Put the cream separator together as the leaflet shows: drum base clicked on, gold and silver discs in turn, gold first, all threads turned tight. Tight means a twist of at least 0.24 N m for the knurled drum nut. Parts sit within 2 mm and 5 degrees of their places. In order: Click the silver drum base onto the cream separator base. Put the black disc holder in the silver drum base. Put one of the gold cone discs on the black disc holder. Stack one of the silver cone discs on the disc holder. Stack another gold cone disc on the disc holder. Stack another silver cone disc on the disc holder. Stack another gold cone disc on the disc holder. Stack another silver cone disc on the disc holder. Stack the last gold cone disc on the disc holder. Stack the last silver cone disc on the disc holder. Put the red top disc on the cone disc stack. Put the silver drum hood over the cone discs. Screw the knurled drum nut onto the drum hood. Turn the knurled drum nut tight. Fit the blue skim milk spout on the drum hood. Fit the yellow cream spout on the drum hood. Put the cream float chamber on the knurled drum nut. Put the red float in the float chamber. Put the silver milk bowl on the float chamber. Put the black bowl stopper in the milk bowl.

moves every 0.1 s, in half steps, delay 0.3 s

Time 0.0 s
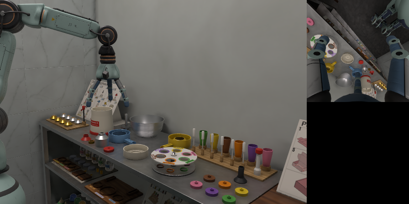C512 R456558535500600500411500545142t500418647i571541647m429541647e372481519

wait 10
B504500497
B513500489
B526500479
B539500470
B548500462
B555500456
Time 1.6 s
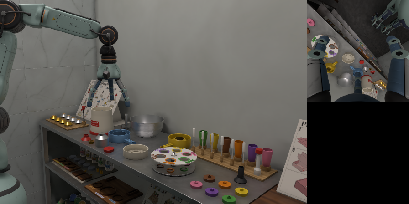C512 R459558536500600501412500548142t500418647i571541647m429541647e375481523

B561500452
B562499451
B561499451
B556499455
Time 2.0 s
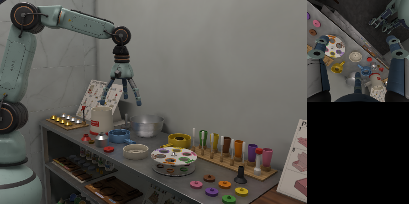C512 R473558544500600500419500559142t500418647i571541647m429541647e387481542

B549499461
B538500469
B527500478
B515500488
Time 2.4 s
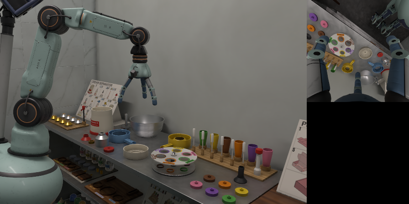C512 R489558550500600500428500569142t500418647i571541647m429541647e404481559

hold
hold
hold
hold
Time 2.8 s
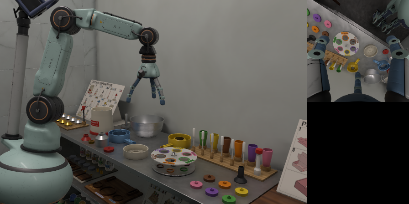C512 R495558551500600500431500573142t500418647i571541647m429541647e410481564

hold
hold
hold
R496504512500498500500t500504500i496498500m504498500
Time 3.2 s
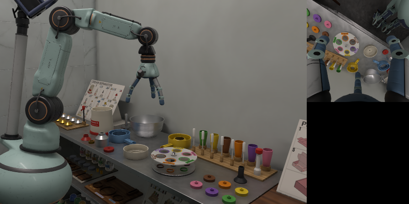C512 R494558550500600500431500573142t500418647i571541647m429541647e409481564

R494508530500496500500t500512500i490494500m510494500
R488514554500494500500i490494500m510494500
R482522576500492500500t500510499i491495499m509495499
R480524586500490500500t500506500i491495500m509495500
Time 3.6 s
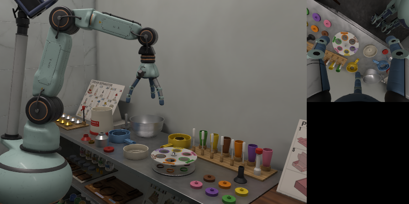C512 R494559552500600500430500572142t500421647i568539647m432539647e409481564

R478526590502490500500t500505500i490495500m510495500
R478526592502488500500t500505500i490494500m510494500
R478526592502488500500t500507500i490494500m510494500
R480526592502490500500t500508500i490494500m510494500
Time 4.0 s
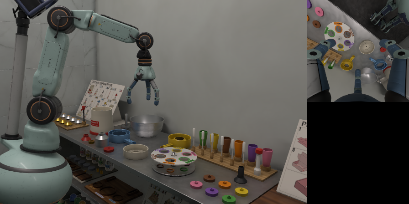C512 R490563569500600499426500567114t500434647i556532647m444532647e406480566

R480526592502490500500t500508500i490494499m510494499
R478526592502488500500t500508500i490494495m510494495
R478526592502488500500t500508500i490494491m510494491
R478528592502490500500t500509500i488493487m512493487
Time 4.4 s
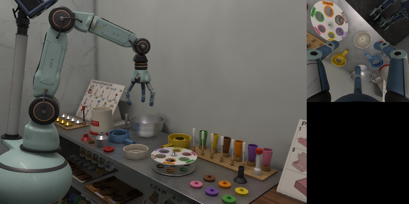C512 R484570592500600499420500560086t500443647i542524647m458524647e405480568

R480526592502490500500t500511496i490494490m510494490
R480526592502488502500t500512492i496498495m504498495
R480526592502488502500t500512489i497499499m503499499
R480528592502490500500t500513490i498499500m502499500
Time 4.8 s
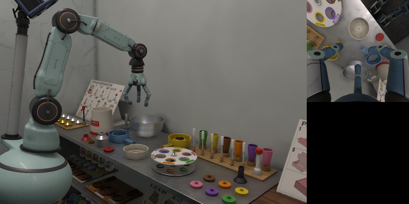C512 R480575610500600499416501554060t500453647i529517636m471517636e408481570

R480528592502490500500t500511496i492495496m508495496
R480526592502488500500t500497503i499499500m501499500
R480526592502488500500t500497499
R480526592502490500500t500499497
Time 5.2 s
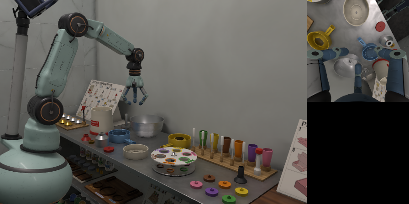C512 R475581630500600499411500546043t500469635i525514633m475514633e413484578

R480526592502490500500t500504496
R478528592502488500500t500502499i500500499m500500499
R478528590502490500500t500507497i489494494m511494494
R480526592502490500500t500501500i501500500m499500500
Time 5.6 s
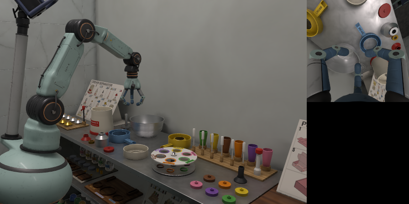C512 R470587654500600499407500537041t500470633i524514633m476514633e419492591

R480526594502488500500
R480528592502488500500t500498501i506503503m494503503
R478528592502490500500
R478528592502490500500
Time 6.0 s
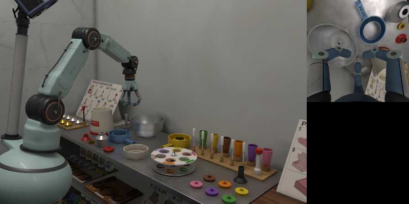C512 R465593674500600499404500529036t500473632i522512632m478512632e422501605

R480526592502488500500
R480526592502488500500
R480530590502490500500
R482536576502490500500
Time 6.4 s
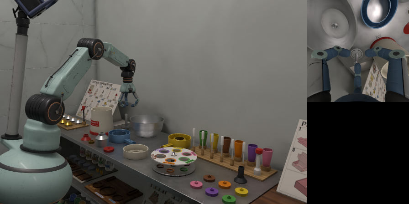C512 R460599694500600499402500521040t500472633i524514633m476514633e423514619

R486540558502490500500
R494534534
R498526514500496500500
R500516504
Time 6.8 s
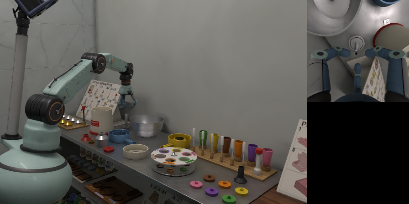C512 R456607711500600500401500513040t500472633i524514633m476514633e423532632

hold
R500504500
hold
hold
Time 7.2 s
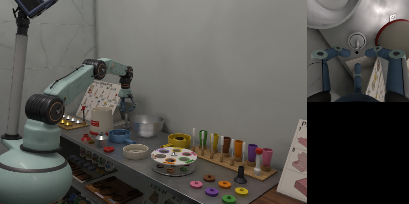C512 R455611713500600499401500511040t500472633i524514633m476514633e423537634

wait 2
R504514500
R506532500
R504556500
R502572500
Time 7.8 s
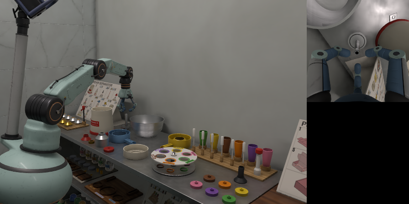C512 R456611713500600500401500511040t500472633i524514633m476514633e423537634

R500574500
R500568500
R500548500
R500530500
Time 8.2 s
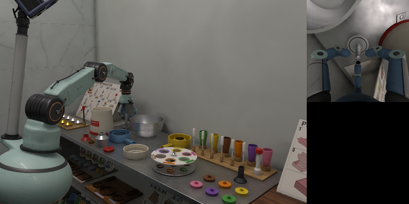C512 R456624713500600499401500511040t500472633i524514633m476514633e424543635

R500514500
R500504500
hold
Rt500506500i495498500m505498500
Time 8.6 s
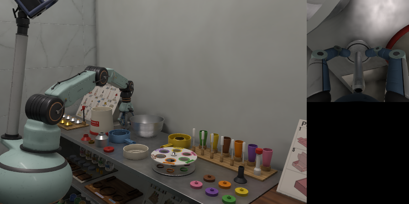C512 R456634713500600499401500511040t500472633i524514633m476514633e425546636

hold
Rt500506500i495498500m505498500
Ri496497500m504497500
Rt500502500i496497500m504497500
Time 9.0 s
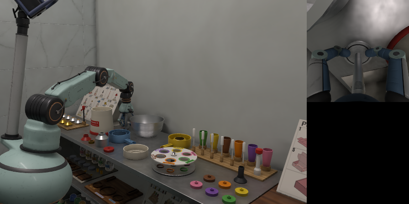C512 R456634713500600500401500511035t500475633i522513633m478513633e425546636

Rt500503500i496497500m504497500
Rt500503500i495497500m505497500
Rt500504500i495498500m505498500
Rt500504500i495498500m505498500
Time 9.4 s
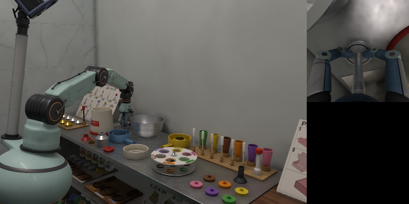C512 R456634713500600500401500511024t500479633i517510633m483510633e425546636

Rt500504500i495497500m500500499
Rt500504500i500500499m500500499
Rt500505500
Rt500501498i496498497m505498497
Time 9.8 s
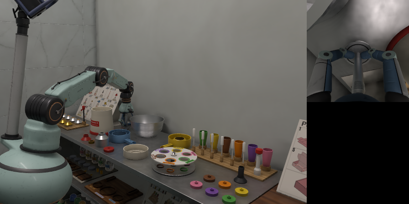C512 R456634713500600500401500511015t500484633i513507633m487508634e425546636

Rt500503497i491495495m509495495
Rt500504496i489494494m510494494
Ri491495495m509495495
hold
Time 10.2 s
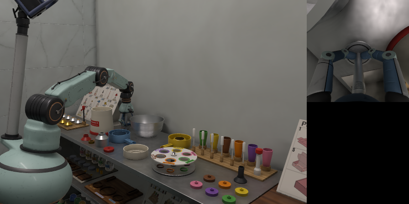C512 R456634713500600500401500511012t500486632i512507633m487507632e425546636

hold
R500486500m509497495
R500468500
R498444500
R496424498i490496494m509496494
R494406496t500506496i489495493m510495493
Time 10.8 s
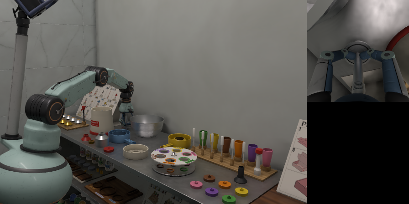C512 R456632713500600500401500511012t500486632i512506633m487507633e425544636

R488398494i488495492m511495492
R476396490500500500500t500507495
R464400484
R446416474
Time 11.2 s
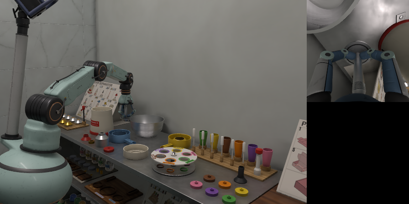C512 R455614712500600500401500511012t500486632i512506633m487507633e423534633

R428436468
R414464460500500500500
R408490458
R410500460
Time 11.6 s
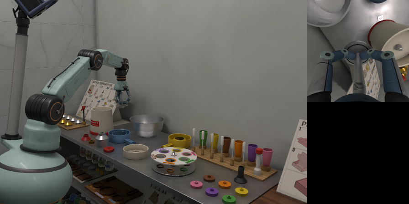C512 R446595708500600500401500511012t500486632i512506633m487507632e416517625

R422502464
R446502474
R470502486
R486500494
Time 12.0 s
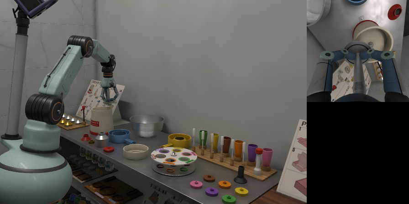C512 R426592699501600501401501511012t500487632i512506633m487507632e408504616

R494500498
hold
R498500500
hold
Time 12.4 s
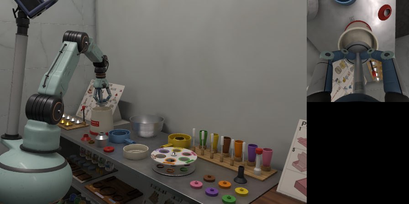C512 R420592696500600501401500511012t500487632i512506633m487507632e406502615

hold
R500498498
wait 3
R502510502500500504500
R504522502498500506500
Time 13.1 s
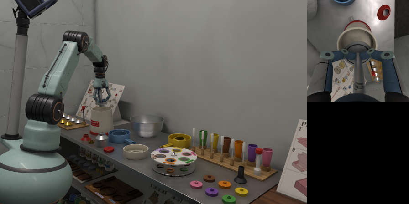C512 R420593696500600500401500511012t500487632i512506633m487507632e406502614

R504528500
R502530500
R500524500
R498518500
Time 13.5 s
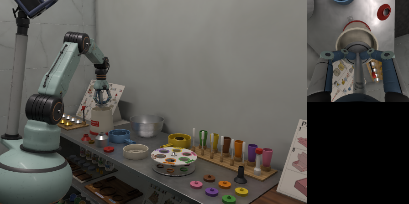C512 R420597696497600499401498511012t500487632i512506633m487507632e407504616

hold
hold
R500504500
hold
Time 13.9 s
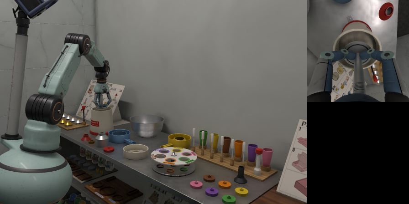C512 R420600696498600500401498511012t500487631i512506633m487507632e407505617

R500504500500506500500
R500504500500544500500
R500504500498586500500t500506496i487496492m512495493
R500504500496606500500
R500504500496600500500
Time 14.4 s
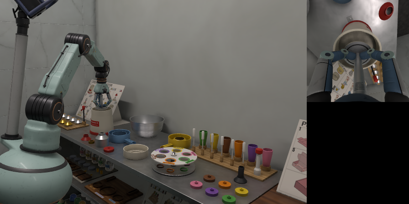C512 R420600696498600500401498513012t500487631i512506633m487507632e407505617

R500506500498564500500
hold
hold
hold
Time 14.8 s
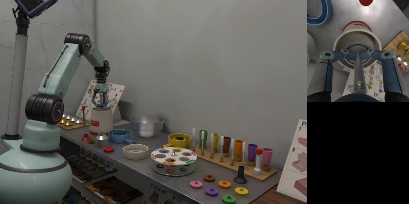C512 R420600696497600500437499577012t500487631i512506633m488508632e407505617

R500506498498546500500
R500506498496592500500
R502504500496606500500
R502504500496602500500
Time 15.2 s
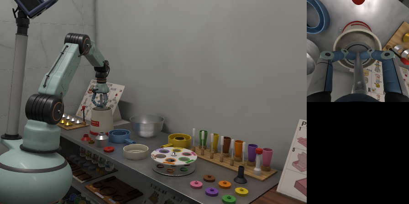C512 R420600696497600500444499583012t500487631i512506633m488508632e407505617

R500500498498564500500
R500498498i486497492m510493493
hold
hold
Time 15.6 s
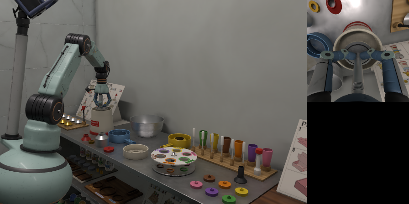C512 R420601696497600499514501599012t500487631i512506633m488509632e408505618

R500502498500518500500t500510493i479495485m516488486
R500504498500536500500t500516488i473491476m523484477
R500504500498540500500i473491475
R500506500498538500500t500512491i477493482m518486483
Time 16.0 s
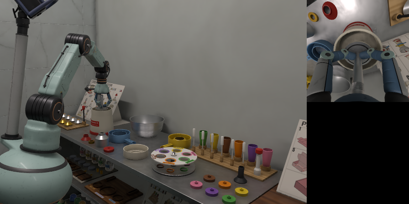C512 R420601696497600499520501598012t500487631i512505633m488509633e408505617

R500508498498524500500t500504497i491498495m506494495
Rt500499500i499501500m498499500
Rt500496500i501503500m496500500
Rt500496500i502503500m495501501
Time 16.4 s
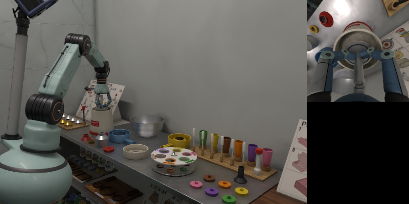C512 R420601696497600500545501589012t500488631i514504633m490511632e408505617

hold
Rm498500500
hold
Rt500504502i494499500m503494500
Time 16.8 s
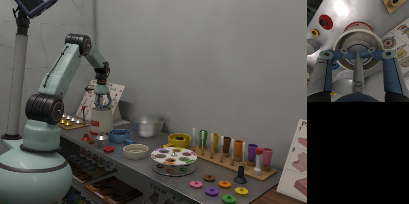C512 R420602696497600499547502588017t500484631i515506633m487512632e408505618

Rt500504501m503495500
Rt500504501i497500500m503496500
Rt500499500i498500499m501499499
Rt500506495i489495491m510494492
Rt500513490i480490483m518489484
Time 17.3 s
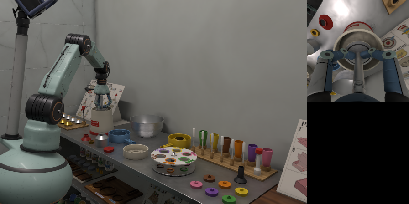C512 R420602696497600499547502588014t500486633i514507634m487508633e408505618

R500500500500498500500t500516488i477488480m521487481
R500498500500486500500t500512492i481491485m517490486
R500498500500476500500
R500504500500482500500t500511492m518490486
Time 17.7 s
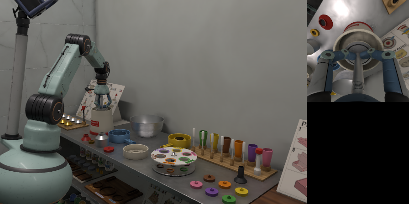C512 R420602696497600499547502588012t500488631i513506632m488507632e408506618

R500510500
R500514500
R500520500t500513491i480489483m520489483
R500524500t500515490i478488481m522488481
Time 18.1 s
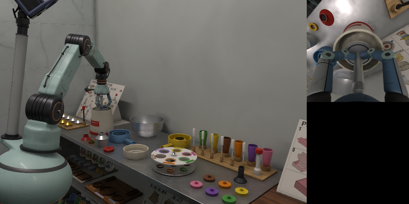C512 R420602696497600499536502593012t500488631i513506632m487507632e408506618

R500528498t500517488i476487478m524487479
hold
hold
hold
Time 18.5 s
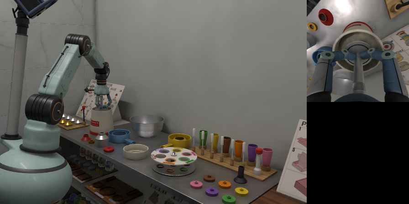C512 R420603696497600500536501593012t500488631i513506632m487507631e408506618

hold
R502518500
R502508500
R502500500
R502494500
R502492500
hold
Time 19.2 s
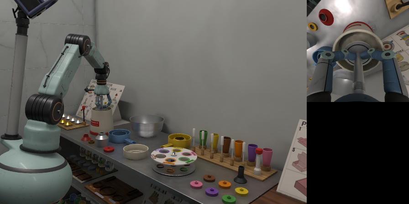C512 R420603696497600499536502593012t500488631i513506632m487507632e408506618

Rt500517486i475487476m524487477
hold
Rt500513490i480489483m519489484
R502498498t500505497i492496495m507496495
R502500498t500499500i501500500m499500500
Rt500497500i503502500m497502500
R500498500t500495500i504502500m496502500
R500486500t500487500i509506499m490506499
R500466500t500490500m493504500
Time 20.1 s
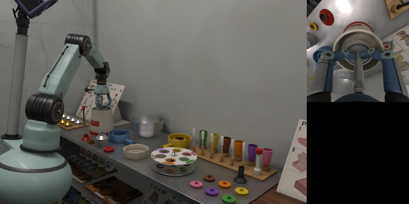C512 R420602696497600499536502593014t500487632i514507633m487508633e408506618

R500438500i505504499
R502414500t500499500i501501500
R508404494500504500500
R518410484500506500500t500496500i503502500m496502500
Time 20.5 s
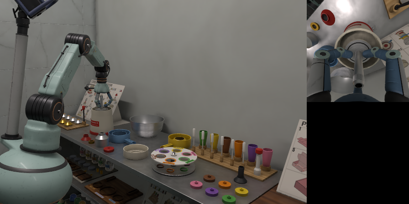C512 R420599696497600499536502593032t500476632i521511632m479512632e407505617

R542440460500508500500
R566478440500510500500
R578498430498512500500m499501500
R578504428498510500500
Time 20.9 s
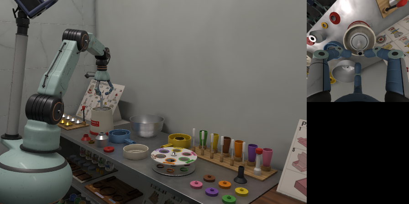C512 R423577694497600500538501592038t500473632i523513632m477513632e407498609

R576506430498510500500
R574504432498510500500
R566504438498508498500
R554504448500506498500
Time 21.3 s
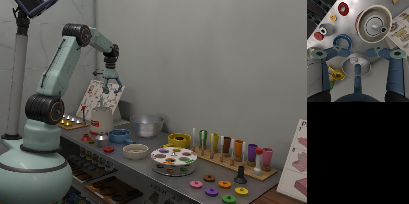C512 R438576680497600500545502589042t500471632i525514632m475514632e411494601

R538502466500506500500
R522502480
R510502490
hold
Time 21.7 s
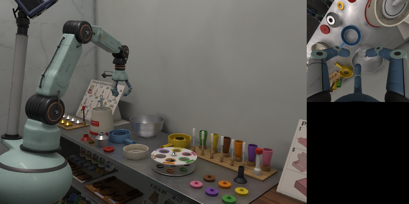C512 R453577666497600500551502586042t500471632i525514632m475515632e414491593

hold
hold
B500499500
B500494500
